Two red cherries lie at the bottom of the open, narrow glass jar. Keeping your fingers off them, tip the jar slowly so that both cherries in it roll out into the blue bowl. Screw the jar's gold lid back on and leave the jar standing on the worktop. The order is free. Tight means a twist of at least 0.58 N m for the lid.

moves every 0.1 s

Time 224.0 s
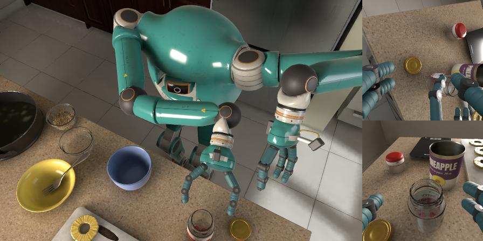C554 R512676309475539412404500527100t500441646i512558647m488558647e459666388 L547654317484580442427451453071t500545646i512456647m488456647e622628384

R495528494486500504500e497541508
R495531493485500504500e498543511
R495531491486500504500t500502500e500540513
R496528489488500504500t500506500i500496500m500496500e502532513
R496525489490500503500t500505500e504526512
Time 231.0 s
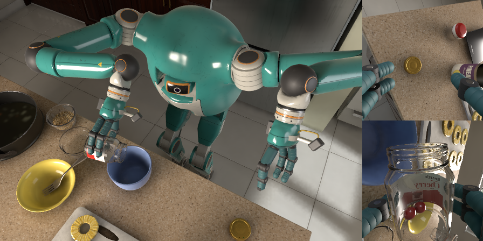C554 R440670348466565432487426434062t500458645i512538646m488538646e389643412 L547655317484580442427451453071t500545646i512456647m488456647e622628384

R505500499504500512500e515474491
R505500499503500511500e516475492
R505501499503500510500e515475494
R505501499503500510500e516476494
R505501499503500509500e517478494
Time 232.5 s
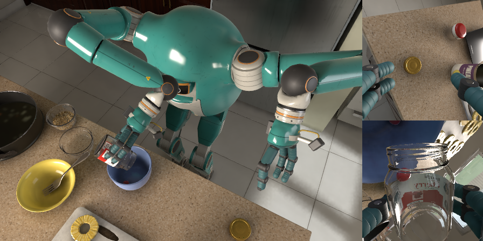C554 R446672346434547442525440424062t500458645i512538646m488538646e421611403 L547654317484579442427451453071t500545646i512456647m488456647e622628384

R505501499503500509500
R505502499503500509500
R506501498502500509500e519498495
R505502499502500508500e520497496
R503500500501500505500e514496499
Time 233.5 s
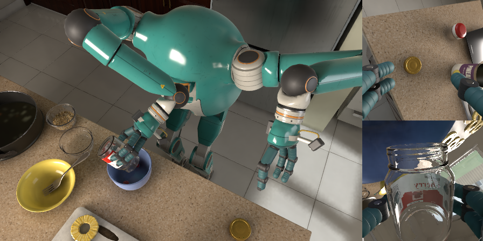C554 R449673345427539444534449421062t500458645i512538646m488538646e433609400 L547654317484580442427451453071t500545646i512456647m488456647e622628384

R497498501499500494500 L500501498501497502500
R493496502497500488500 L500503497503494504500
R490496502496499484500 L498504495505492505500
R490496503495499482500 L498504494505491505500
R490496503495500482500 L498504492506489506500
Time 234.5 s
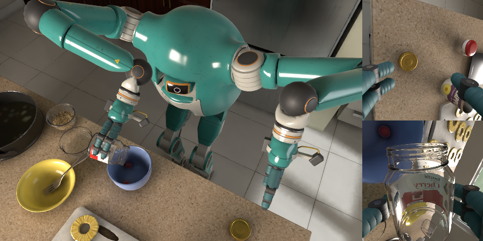C554 R441670347459563435496427432062t500458645i512538646m488538646e403610415 L545659310487587452461451422071t500545646i512456647m488456647e617627374

R493498502495500482500 L498506492506486506500
R493498502495500482500 L497506492506486505500
R494499501495500482500 L497506492506487505500
R497499500495501482500 L498506492506487505500
R505498495495503482500 L498507493506486505500
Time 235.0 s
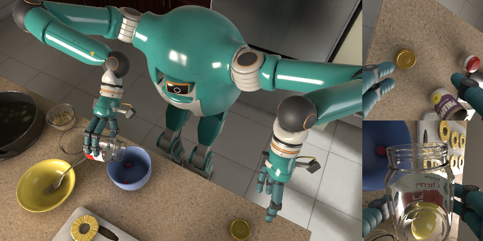C554 R439670348480567429470427439062t500458645i512538646m488538646e388616426 L544663306489591460487459410071t500545646i512456647m488456647e614628367

R514497489496506483500e500506495 L497507493506486505500
R526496481498509485500e516499479 L497507493505486505500
R536494475499512487500e531497465 L498508493505486504500
R542493473500514489500e540496460 L498508494506486504500
R543493472500515490500e546497461 L497508494506486504500
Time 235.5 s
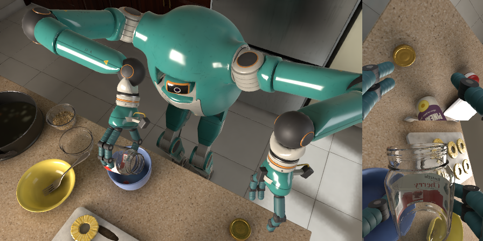C554 R454667337483569430443435449062t500458645i512538646m488538646e399617414 L543667303491594467512468406071t500545646i512456647m488456647e610630361

R544493471500515490500e549499464 L498509495505486504500
R543493471500515490500e549501469 L498510496505486503500
R542492472498514489500e549502474 L497508497505486503500
R541496473497514489500e547506478 L497510497505485503500
R538496475495514489500e544506483 L497509497505485503500
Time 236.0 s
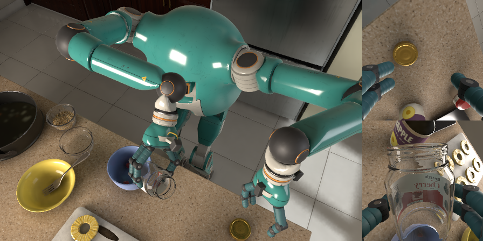C554 R479664320478572435418450472062t500458645i512538646m488538646e425618398 L541672300493597475542480412071t500545646i512456647m488456647e607632356

R534496477494513488500 L498509498505486503500
R530498480492512488500 L498510499505486502500
R526500483490511489500 L497510499505485502500
R523501485488510489500 L497510499505485502500
R520502487488510489500 L498509500505485501500
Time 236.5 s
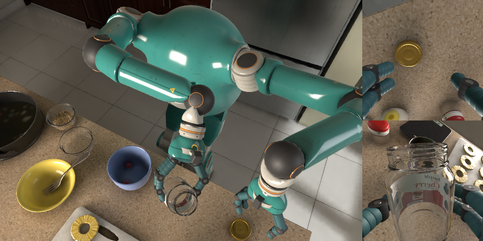C554 R493664310478566428406466499062t500458645i512538646m488538646e442623392 L540678300495598483565490425071t500545646i512456647m488456647e604633353

R517506489487509490500 L498509500505485501500
R515510491486508491500 L497510500505485501500
R513515492484507492500 L497510500505485501500e495501495
R511518494483505493500e502539489 L497510500505485501500e495500495
R507523496483504494500e494569486 L498509499504486500500
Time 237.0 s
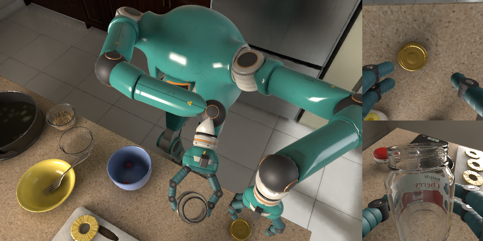C554 R500669305476549416403482517062t500458645i512538646m488538646e448633389 L539682300497600491583497444071t500545646i512456647m488456647e601635350

R502527497482504495500e495584490 L498510499504486500500
R500529498481503497500e500583498 L498509500504486500500
R501528501481503498500e502577507 L498508500504488500500
R500528501482502499500e505569512 L499507500503490499500
R499526501484502499500e507561516 L499506500503490499500
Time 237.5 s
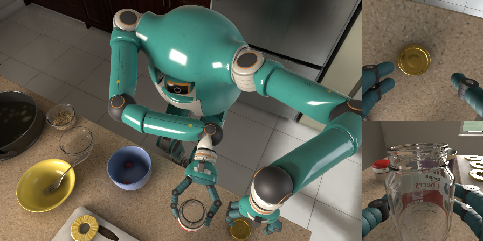C554 R502684304474522406403496525062t500458645i512538646m488538646e448675389 L538687300499600497593500465071t500545646i512456647m488456647e598637347

R499525500488501499500e508551518 L498505500502492500500
R500524501491501499500e509542518 L499504500502494500500
R500521501e508530514 L500502500501496500500
R500517500498500501500e505519509
R500508500
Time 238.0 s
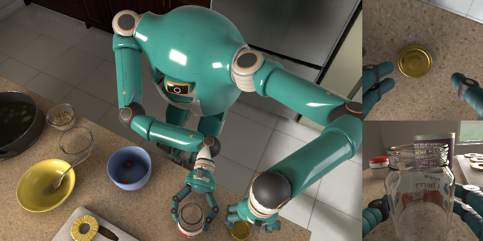C554 R501696305473509404404500527062t500458645i512538646m488538646e452695397 L537689300500600500597500474071t500545646i512456647m488456647e597637346

R500503500
hold
hold
L499500500500504500500
L499501501500508500500
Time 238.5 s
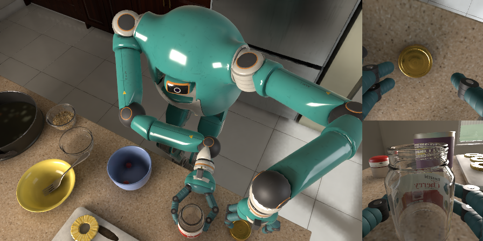C554 R501696305473509404404500527062t500458645i512538646m488538646e452695397 L537689300500600500595500470071t500545646i512456647m488456647e597637346

L499501501500512500500
L499501501500514500500
L498501501500515500500
L498501501500517500500
L498501501500517500500
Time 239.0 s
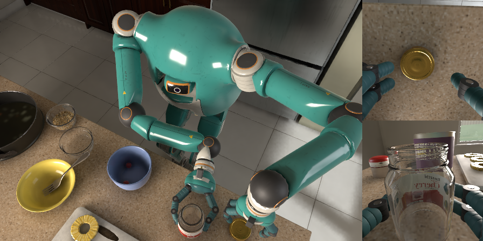C554 R501696305473509404404500527062t500458645i512538646m488538646e452695397 L536689301500600500584500445071t500545646i512456647m488456647e597638345

L498501501500517499500
L498501501500517499500
L498501501500517500500
L498501501500517500500
L498501501500517500500
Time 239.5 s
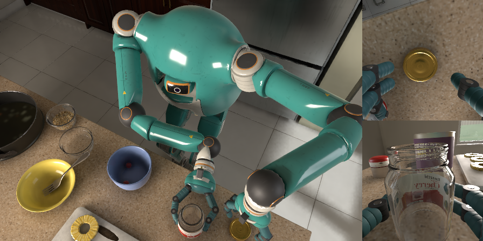C554 R501696305473509404404500527062t500458645i512538646m488538646e452695397 L535690301500600500564500423071t500545646i512456647m488456647e596638345

L498501501500517500500
L498503501500516500500e499497500
L499510501500512500500
L499516500500508500500
L500521500500505500500
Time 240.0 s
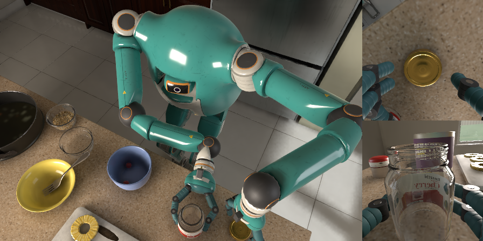C554 R501696305473509404404500527062t500458645i512538646m488538646e452695397 L534694302500600500543500410071t500545646i512456647m488456647e596639345

L500519500
L501516500
L500512500
L500507500
hold
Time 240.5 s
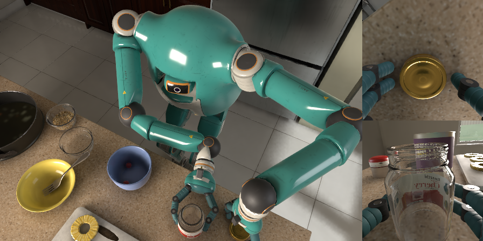C554 R501696305473509404404500527062t500458645i512538646m488538646e452695397 L534702302500600500541500409071t500545646i512456647m488456647e596641344

Lt500497500i500504500m500504500
Lt500496500i500505500m500505500
Lt500496500
Lt500496500i500505500m500505500
Lt500495500i500505500m500505500
Lt500495500i500505500m500505500
Lt500495500i500505500m500505500
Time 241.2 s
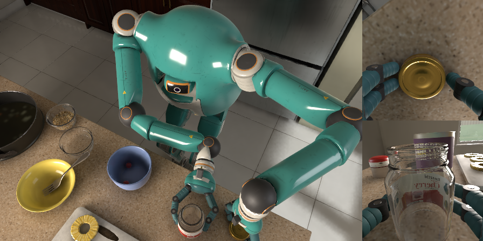C554 R501696305473509404404500527062t500458645i512538646m488538646e452695397 L534702302500600500541500409057t500537646i512463647m488463647e596641345

Lt500495500i500505500m500505500
Lt500498500i500501500m500501500
Lt500490498i500507499m500507499
Lt500480495i500514497m500514497
Lt500474492i500520495m500520495
Lt500476493
Lt500475493i500520496m500521496
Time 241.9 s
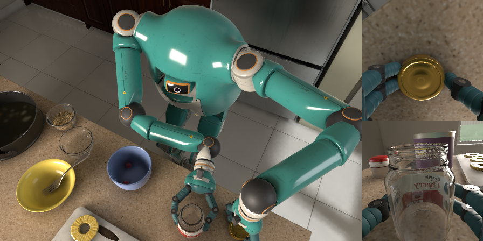C554 R501696305473509404404500527062t500458645i512538646m488538646e452695397 L534702302500600500541500409052t500534645i512465646m488465646e596641345

hold
hold
L500489500
L500477500
L500466500
L499460501500498500500
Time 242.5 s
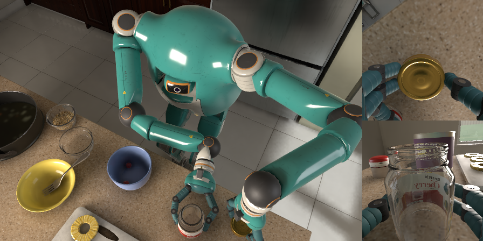C554 R501696305473509404404500527062t500458645i512538646m488538646e452695397 L534693301500600499541499409052t500534645i512465646m488465646e596639345

L495457500500494500500
L491460499500489500500
L487473499501486500500
L485485499500483500500
L484492499500482500500
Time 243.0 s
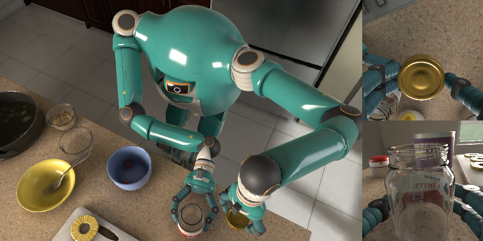C554 R501696305473509404404500527062t500458645i512538646m488538646e452695397 L528675301500600499562500422052t500534645i512465646m488465646e590636342

L485493499500482500500
L485494499500482500500e487496494
L485494499500482500500
L484493499500482500500
L484493499500482500500
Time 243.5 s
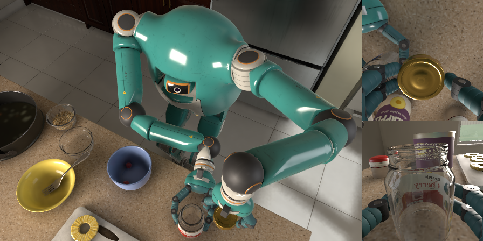C554 R501696305473509404404500527062t500458645i512538646m488538646e452695397 L520672301500600500585500447052t500534645i512465646m488465646e583635338

L485493498500482500500
L484494498500483500500
L479496498499485500500
L473499498499487500500
L471503498500492500500
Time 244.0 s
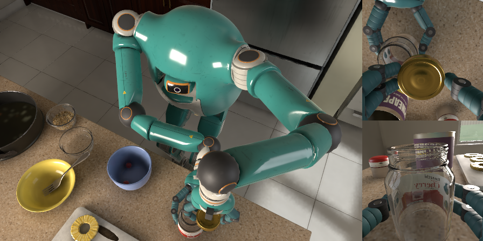C554 R501696305473509404404500527062t500458645i512538646m488538646e452695397 L508670300500600500596500473052t500534645i512465646m488465646e573634334

L472505498
L476505498e481496496
Re500498500 L481504499e486492499
L490502500e493493501
Rt500525496m500479495 L497502500e498499500
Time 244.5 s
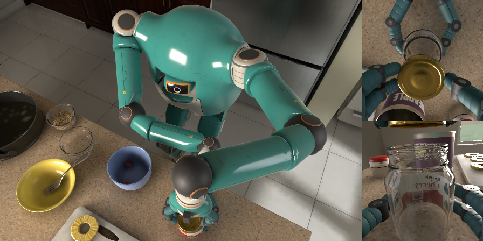C554 R501696305473509404404500527062t500458645i512538646m488538646e452695397 L499672299501600500597499474052t500534645i512466646m488465646e564632332

hold
hold
L500500501
L502503506
L504505512
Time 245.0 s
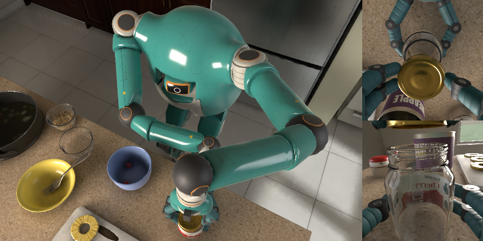C554 R501696305473509404404500527062t500458645i512537646m488538646e452695397 L499673301500600500597500474052t500534645i512466646m488465646e565632333

L504505513
L503505511
L502506506
L501506503
L501506501
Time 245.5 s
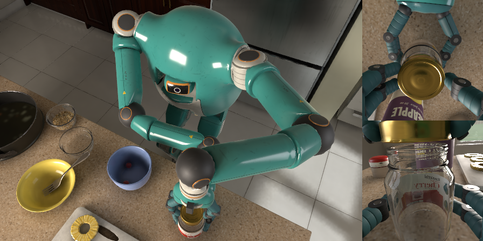C554 R501696305473509404404500527062t500458645i512537646m488538646e452695397 L500675305500600500596500474052t500534645i512466646m488465646e568633333

L500505500
L500504500
L500504500
L500503500
L500503500
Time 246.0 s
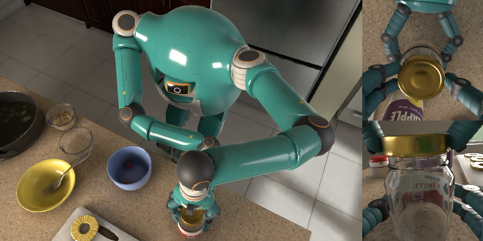C554 R501696305473509404404500527062t500458645i512537646m488538646e452695397 L500678305500600500596500474052t500534645i512466646m488465646e569634333

L500503500
L500503500
L500503500
L500503500500500500500
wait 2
L500503500
hold
R500500500
hold
L500503500500501499500
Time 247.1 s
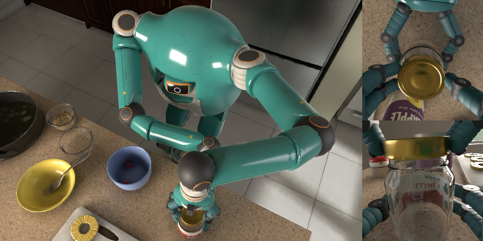C554 R501696305473509404404500527062t500458645i512537646m488538646e452695397 L500678305499600500597500474052t500534645i512466646m488465646e569635333

L500503500500509499500
L500503500500518499500
L500502500500528499500
L500502500500536499500
L500503500500541499500
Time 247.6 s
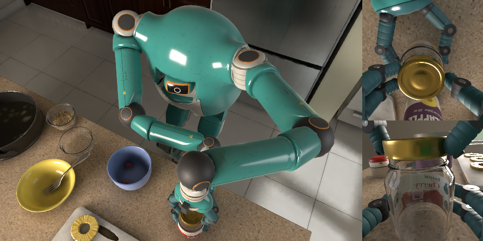C554 R501696305473509404404500527062t500458645i512537646m488538646e452695397 L500678305500600499580500439052t500534645i512466646m488465646e569635333

L500502500500544499500
L500502500500545499500
L500503499500545499500
L500503500500545499500
L500502500500545499500
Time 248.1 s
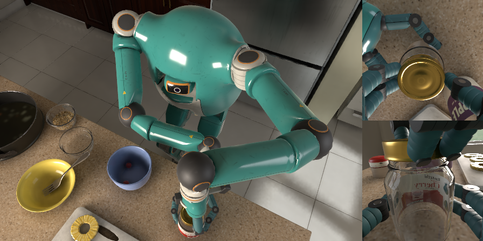C554 R501696305473509404404500527062t500458645i512537646m488538646e452695397 L500678305500600499511499401052t500534645i512466646m488465646e569637332

L500502500500545499500
L500503500501545499500
L500503500501545500500
L500502500500545500500
L500502500500545499500
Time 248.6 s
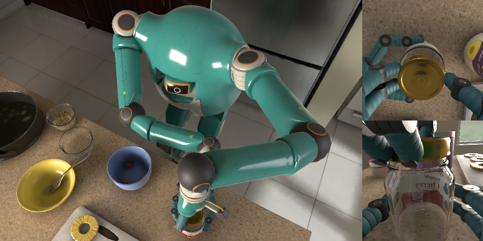C554 R501696305473509404404500527062t500458645i512537646m488538646e452695397 L500679305499600500434499425052t500534645i512466646m488465646e568639332

L500502501500545499500
L500503501500544500500
L500503501501544500500
L500502500501545499500
L500502500500545499500
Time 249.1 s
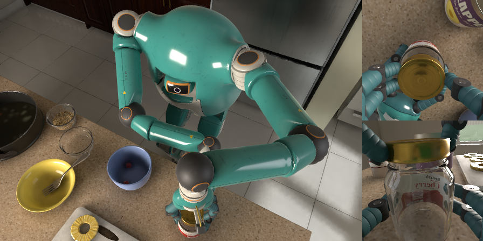C554 R501696305473509404404500527062t500458645i512537646m488538646e452695397 L500679305500600500400500496052t500534645i512466646m488465646e568641331

L501502501500545499500
L501502501500545499500
L501503500501545499500
L501503500501545499500
L501502501500544499500
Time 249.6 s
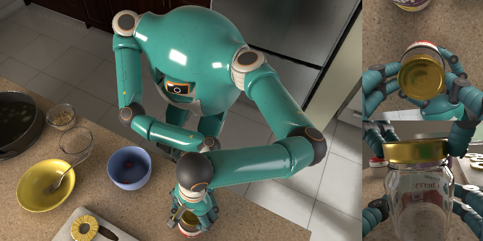C554 R501696305473509404404500527062t500458645i512537646m488538646e452695397 L500679305500600500429500571052t500534645i512466646m488465646e567642331

L501502501500542500500
L501503500501537499500
L501503500501531499500
L501502500500527499500
L501502500500524500500
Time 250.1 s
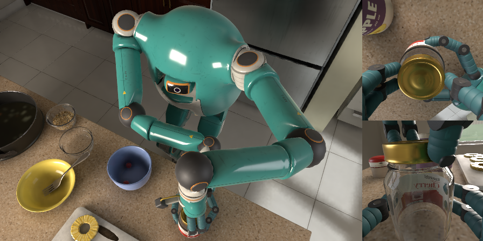C554 R501696305473509404404500527062t500458645i512537646m488537646e452695397 L500679305500600499486501599052t500534645i512466646m488465646e567643331

L501503500500523500500
L501503500500523499500
L500502500501523499500
L500503499501523499500
Rt500528495i500482498 L500503500500518500500
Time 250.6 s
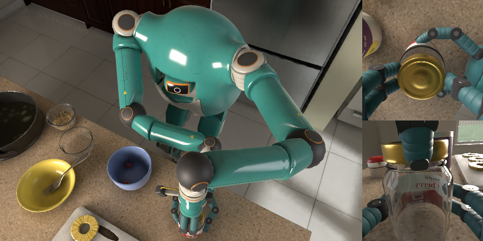C554 R501696305471509405404500529063t500456646i512536646m488536645e453695397 L500679305500600500524500597052t500534645i512466646m488465646e567644331

R500500500500500500500 L500500500500497500500
hold
hold
hold
hold
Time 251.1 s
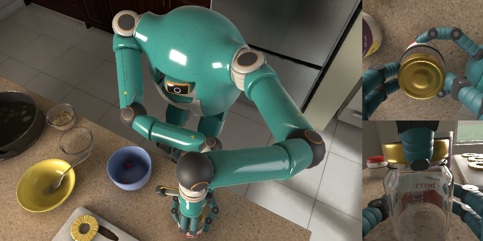C554 R501696305471509405404500529063t500457646i512536647m488537645e453695397 L500679305500600499521501598052t500534645i512465646m488465646e567644331

Rt500521497i500485498m500485498 Lt500481495i500515497m500515497
Rt500507500i500495500m500495500 Lt500494499i500505499m500505499
Rt500499500i500501500m500501500 Lt500501500i500499500m500499500
Rt500498500i500502500m500502500 Lt500502500i500498500m500498500
Rt500497500i500503500m500503500 Lt500503500i500497500m500497500
Rt500497500i500504500m500504500 Lt500503500i500496500m500496500
Rt500491500i500512500m500511501 Lt500509500i500492500m500492500
Rt500493500 Lt500507500i500494500m500494500
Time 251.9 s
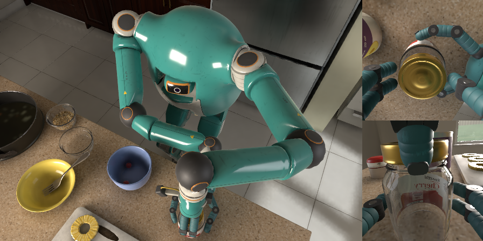C554 R501696305471509405404500529080t500449646i512545647m488546646e453695397 L500679305500600500522500598067t500543646i512458647m488458647e567644331

Rt500497500
Lt500501500
R500499501t500500499i500503500m500503500 L500499500t500504500i500496500m500496500
R502494507501499500500e500505503 L500492500t500507500i500493500m500493500e500492501
R504487513e501510506 L500483500t500506500e500483503
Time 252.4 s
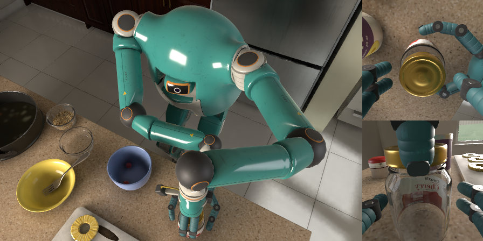C554 R502694307472510404404500528088t500447645i512552647m488552647e453696397 L500677305500600500522500598080t500550646i512452647m488452647e567643331

R506479521502499500500e504514508 L502474501499499501500e502476505
R507473526503499499500e505511507 L505470502497499502500e507473508
R507471527503499499500e505503502 L514472505492500504500e522476512
R507472526503500499500e505496499 L522478509488501505500e537485516
R507476523503500499500 L527484510486500506500
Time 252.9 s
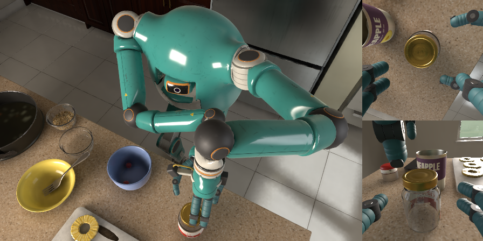C554 R505682319474515405404500526088t500447645i512552647m488552647e455699399 L506664307495599488521512597084t500551646i512450646m488450647e576631336

R506480519503500499500 L526486509486500507500
R502489511 L523489508488500506500
L520490507489500505500
L517492506491500504500
L514494505493500503500
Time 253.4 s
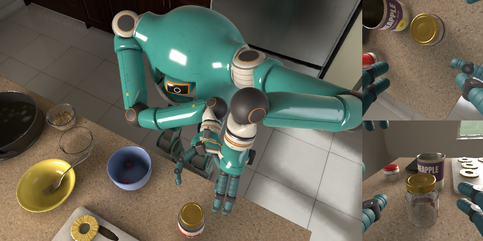C554 R506676324474518405404500526088t500447645i512552647m488552647e457698399 L518657311484592465518538591084t500551646i512450646m488450647e595630347

L508496503496500502500
hold
L500500499500500500500
hold
R501500500 L500500500
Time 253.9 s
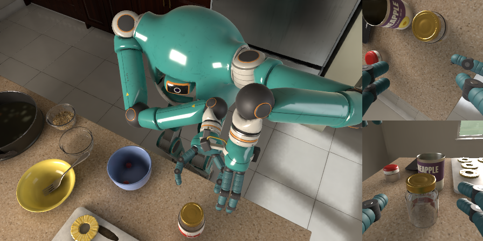C554 R506676324474518405404500526088t500447645i512552647m488552647e457698399 L519657311483591463518540590084t500551646i512450646m488450647e598629349

hold
hold
hold
hold
hold
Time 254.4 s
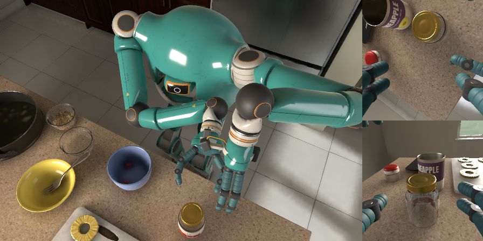C554 R506676324474518405404500526088t500447645i512552647m488552647e457698399 L519657311483591463518540590084t500551646i512450646m488450647e598629349

hold
hold
hold
hold
hold
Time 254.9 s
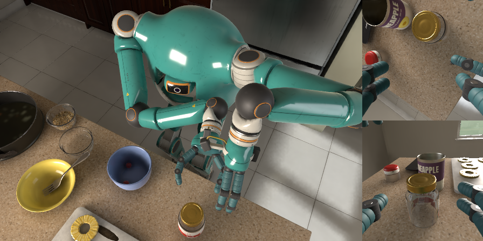C554 R506676324474518405404500526088t500447645i512552647m488552647e457698399 L519657311483591463518540590084t500551646i512450646m488450647e598629349

done
